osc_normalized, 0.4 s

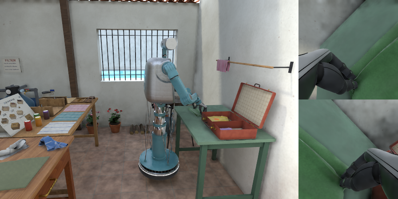R 451 -52 24, 0 0 -100, 100 3 0, 0, tips 15 40 125, 20 52 126, 2 48 126. L 444 153 23, 0 0 -100, -100 -3 0, 0, tips 16 -36 125, 22 -51 126, 3 -48 126. Base. Camera -273 -1755 682, 9 96 -27, 100 -9 0

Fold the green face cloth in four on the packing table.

[0.017, -0.001, 0.002, 0.000, 0.000, 0.000, 1.00, -0.012, -0.138, 0.055, 0.007, 0.122, 0.041, -0.005, 0.095, 0.026, 0.023, 0.003, 0.003, 0.000, 0.000, 0.000, 1.00, -0.011, 0.131, 0.050, 0.010, -0.120, 0.047, -0.004, -0.082, 0.020, 0.000, 0.000, 0.000]
